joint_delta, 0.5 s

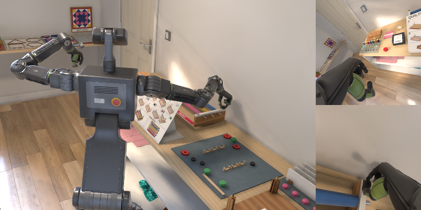R joints 42 63 -29 57 32 -73 60, 475 -700 927, -1 0 -100, 28 -96 0, 12, tips 14 27 124, 16 64 125, 7 45 69, -10 42 62, -21 40 56. L joints 83 73 -49 126 86 -89 36, 400 267 1168, 0 -1 -100, -96 27 0, 16, tips 17 -26 107, 17 -69 108, 6 -44 74, -10 -40 66, -22 -39 60. Torso joints 460. Base. Camera -1476 -281 1857, 90 1 -44, 4 -100 6

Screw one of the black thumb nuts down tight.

R500500500500500499500504t490499500i510501500m500500500l500500500 L500500500500500500500501t500500500i500500500m500500500r500501500l501500500 B500500500
